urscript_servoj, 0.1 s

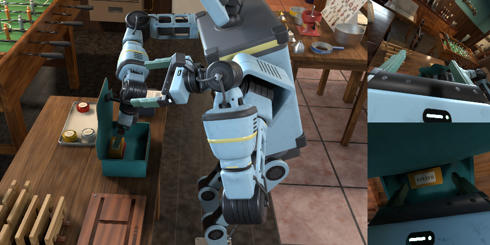R joints 111 8 -112 101 66 -72 104, 458 11 94, 33 -3 -95, -7 -100 1, 110. L joints 43 65 44 140 93 -87 -135, 353 355 517, 87 -38 -31, -27 -90 35, 110. Torso joints 456. Base. Camera 338 1187 1002, -9 -81 -59, -100 7 4
servoj([1.9385, 0.1345, -1.9574, 1.7650, 1.1596, -1.2645, 1.8227]) # right
rq_move(1) # right
servoj([0.7587, 1.1270, 0.7614, 2.4421, 1.6246, -1.5237, -2.3552]) # left
rq_move(0) # left
set_torso([0.456])
set_base([0.000, 0.000, 0.0000])

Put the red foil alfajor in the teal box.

servoj([1.9916, 0.2885, -1.9561, 1.9240, 1.1507, -1.2580, 1.7572]) # right
servoj([0.7595, 1.1285, 0.7612, 2.4419, 1.6250, -1.5235, -2.3541]) # left
set_base([0.000, 0.000, -0.0001])
